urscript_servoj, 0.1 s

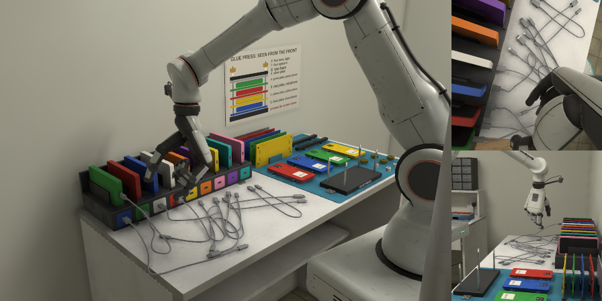R joints -22 26 95 -11 70 101, 599 281 127, 9 67 -74, -21 -71 -67, 45, tips 21 21 175, 21 112 176, 9 62 105, -14 57 94, -30 56 85. Torso joints 518. Base. Camera -317 684 572, 79 -51 -34, -55 -84 -2
servoj([-0.3777, 0.4506, 1.6609, -0.1995, 1.2249, 1.7609])
rq_move(171)
set_thumb([0.021, 0.021, 0.175])
set_index([0.021, 0.112, 0.176])
set_middle([0.009, 0.062, 0.105])
set_ring([-0.014, 0.057, 0.094])
set_little([-0.030, 0.056, 0.085])
set_torso([0.518])
set_base([0.000, 0.000, 0.0000])

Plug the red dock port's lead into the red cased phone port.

servoj([-0.4114, 0.4300, 1.6987, -0.3821, 1.2976, 1.8895])
set_thumb([0.021, 0.022, 0.175])
set_base([0.000, 0.000, -0.0001])
